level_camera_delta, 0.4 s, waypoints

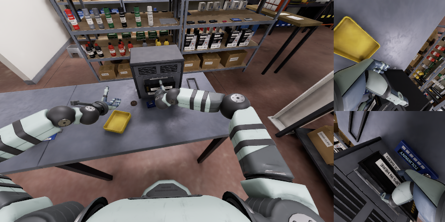R -40 426 544, -16 -28 95, -6 96 28, 49, tips 14 25 103, 25 86 104, 4 86 105, -11 86 102. L -290 411 430, 8 -14 99, -2 -99 -14, 81, tips 12 11 103, 18 -87 105, 3 -90 106, -11 -90 102. Base. Camera 570, 0 79 61, 100 0 0

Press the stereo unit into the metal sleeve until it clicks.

R498506497502500500503t499498500i500501501m500502501r500502501 L500500499t500500500i500498499m500500500r500500500 B500500500
